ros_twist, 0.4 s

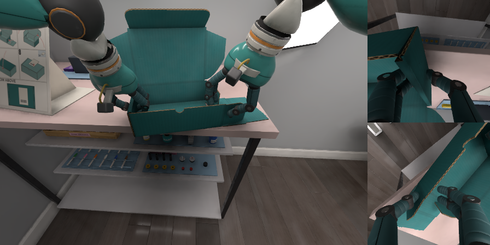R 499 -98 863, 27 22 -94, 54 77 34, 36, tips 0 -28 146, 12 25 146, -12 25 147. L 522 142 837, 42 0 -91, 2 100 1, 4, tips 0 2 143, 12 -21 143, -12 -16 146. Base. Head 0 38. Camera 194 0 1047, 79 0 -62, 0 -100 0

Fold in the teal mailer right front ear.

right_twist: {linear: {x: -0.003, y: 0.116, z: -0.004}, angular: {x: -0.13, y: -0.10, z: 0.60}}
right_gripper: {position: 0.033}
right_thumb: {thumb_x: 0.000, thumb_y: 0.004, thumb_z: 0.001}
right_index: {index_x: 0.000, index_y: 0.000, index_z: 0.000}
right_middle: {middle_x: 0.000, middle_y: 0.000, middle_z: 0.000}
left_twist: {linear: {x: 0.000, y: 0.000, z: 0.000}, angular: {x: 0.00, y: 0.00, z: 0.00}}
left_gripper: {position: 0.000}
left_thumb: {thumb_x: 0.000, thumb_y: 0.002, thumb_z: 0.003}
left_index: {index_x: 0.000, index_y: 0.004, index_z: -0.001}
left_middle: {middle_x: 0.000, middle_y: 0.000, middle_z: 0.000}
cmd_vel: {linear: {x: 0.000, y: 0.000}, angular: {z: 0.000}}
head: {pan: 0.00, tilt: 0.00}
